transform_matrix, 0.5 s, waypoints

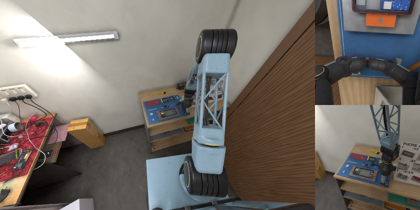R 625 -155 21, -2 0 -100, 99 14 -2, 3, tips 0 -15 158, 30 111 168, 0 12 161, -30 110 169. Camera 18 193 852, 65 -9 -75, -13 -99 0
matrix: -0.144 0.989 -0.020 0.625 0.990 0.144 -0.003 -0.155 0.000 -0.020 -1.000 0.021; gripper: 0.003; thumb: 0.000 -0.015 0.158; index: 0.030 0.111 0.168; middle: 0.000 0.012 0.161; ring: -0.030 0.110 0.169

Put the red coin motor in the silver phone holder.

matrix: -0.144 0.989 -0.018 0.624 0.990 0.144 -0.002 -0.155 0.001 -0.018 -1.000 0.052; gripper: 0.001; thumb: 0.000 -0.012 0.157; index: 0.030 0.116 0.164; middle: 0.000 0.007 0.158; ring: -0.030 0.114 0.165
